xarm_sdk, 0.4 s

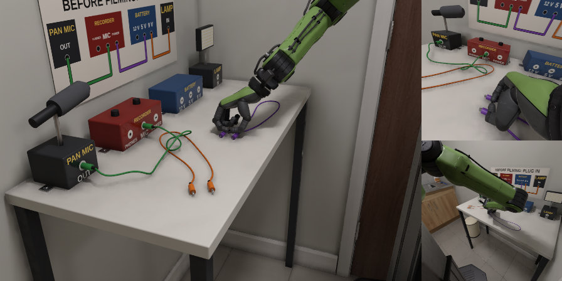R 351 -416 5, 32 21 -92, 54 -84 0, 0, tips 18 36 106, 19 56 107, 7 43 75, -10 40 67. Base. Camera 902 366 419, -49 -77 -41, -84 54 -2
arm.set_servo_cartesian([351.0, -415.8, 5.3, -179.7, -22.6, 32.7])
arm.set_gripper_position(0)
arm.move_thumb(17.7, 36.2, 105.8)
arm.move_index(19.1, 56.1, 106.9)
arm.move_middle(6.6, 43.5, 74.6)
arm.move_ring(-9.9, 40.1, 66.5)
base.move(0.0, 0.0, 0.0)

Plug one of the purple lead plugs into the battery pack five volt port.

arm.set_servo_cartesian([358.8, -427.5, 2.6, -179.5, -24.4, 32.7])
arm.set_gripper_position(5)
arm.move_thumb(17.7, 34.4, 105.9)
arm.move_index(18.9, 55.5, 107.2)
arm.move_middle(6.6, 43.5, 71.5)
arm.move_ring(-9.9, 40.1, 63.4)
